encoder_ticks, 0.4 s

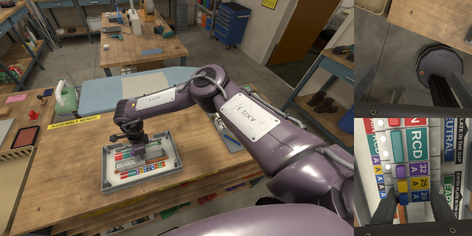R joints 88 0 -121 66 -60 10 -108, 518 5 943, 1 0 -100, 100 -6 1, 44. L joints 5 128 -7 117 -69 32 132, 367 432 1220, 0 0 -100, 22 -98 0, 110. Torso joints 884. Base. Head -21 49. Camera 129 -25 1593, 61 -23 -75, -35 -94 0
3046,2047,669,2794,1365,2158,822,44,2101,3503,1965,3382,1260,2416,3548,110,884,0,0,2048,1814,2602

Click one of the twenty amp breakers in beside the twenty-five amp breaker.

3026,2034,658,2761,1378,2162,809,34,2090,3504,1971,3375,1262,2418,3547,110,884,0,0,2048,1814,2602
